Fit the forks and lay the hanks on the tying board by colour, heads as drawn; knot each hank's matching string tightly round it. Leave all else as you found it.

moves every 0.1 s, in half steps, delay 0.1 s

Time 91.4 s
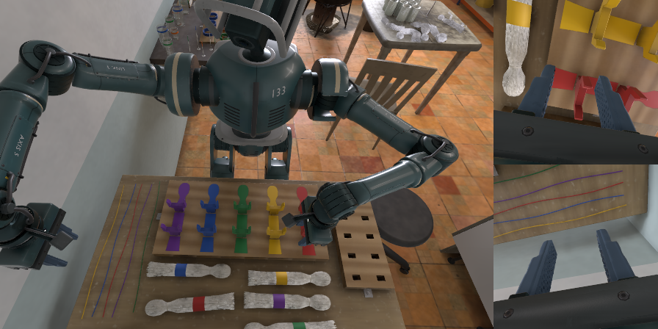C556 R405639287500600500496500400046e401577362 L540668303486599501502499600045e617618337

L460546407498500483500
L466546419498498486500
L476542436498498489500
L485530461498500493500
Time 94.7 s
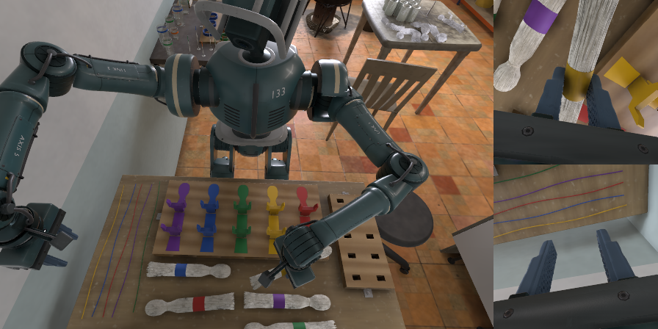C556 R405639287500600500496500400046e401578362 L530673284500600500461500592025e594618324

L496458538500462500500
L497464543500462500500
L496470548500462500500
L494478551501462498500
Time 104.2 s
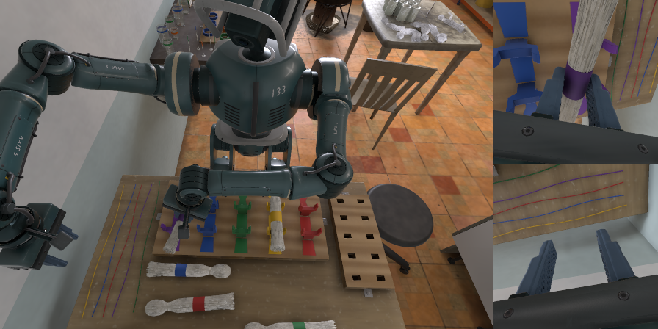C556 R405639287500600500496500400046e401577362 L457665319470595504408470523025e550617322

L451536538504472505500
L467544523505480504500
L486544509503490502500
L496540502
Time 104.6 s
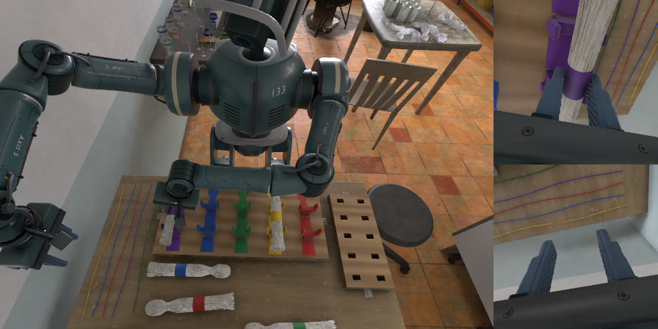C556 R405639287500600500496500400046e401577362 L448674326466594502406466504025e542620324

L502524501
hold
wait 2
L501506498498500499521
hold
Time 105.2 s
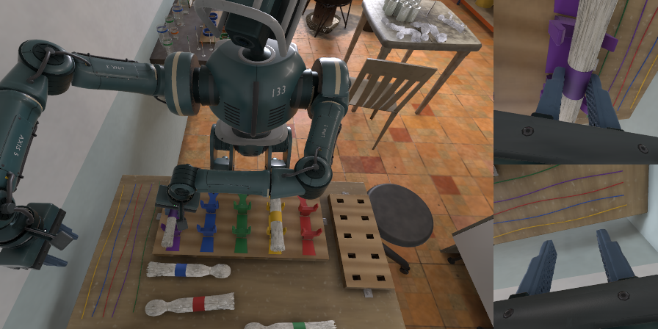C556 R405639287500600500496500400046e401577362 L448677326465594502406465503025e542623324

hold
hold
hold
hold
hold
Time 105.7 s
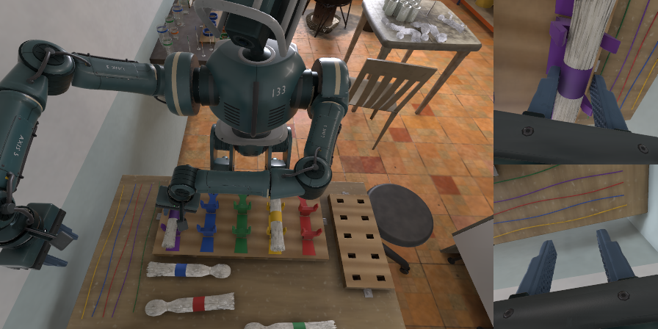C556 R405639287500600500496500400046e401577362 L448678326466594502406466504039e542624324

L501498498498500499500
L501484498
L500458500
L513442490500492500500
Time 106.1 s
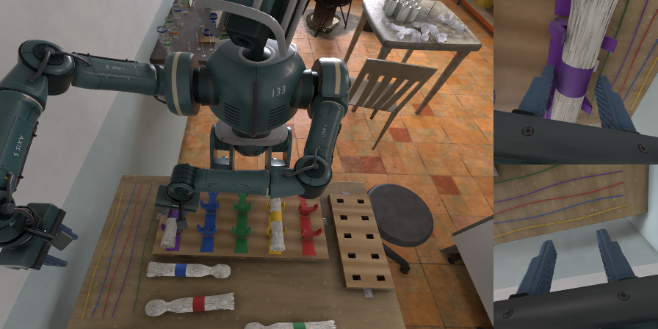C556 R405639287500600500496500400046e401577362 L448676326466594501406466504046e541623324

L536450469500478500500
L558468451500466500500
L569484442500462500500
L573496440500462500500
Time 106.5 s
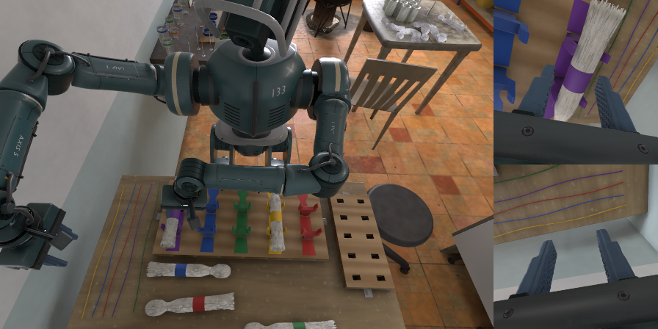C556 R405639287500600500496500400046e401577362 L456666319466594495407466487046e548617322

L573502440500462500500
L573506440500464500500
L573508440500462500500
L573510440500462500500
